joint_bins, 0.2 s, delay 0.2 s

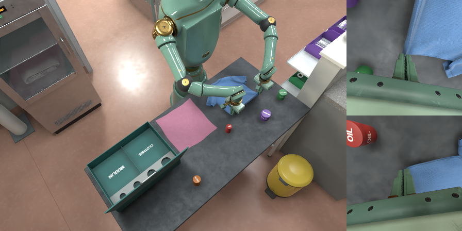R joints 64 18 -76 68 92 -100 -12, 527 -118 53, 1 0 -100, -100 -1 0, 3. L joints 74 20 -93 67 102 -88 -14, 528 125 52, 0 0 -100, -100 0 0, 3. Torso joints 396. Base. Camera 981 -820 1398, -43 26 -86, 62 78 -8

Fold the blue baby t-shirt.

127 123 129 116 125 134 120 1 125 123 129 117 126 131 120 0 128 128 128 128
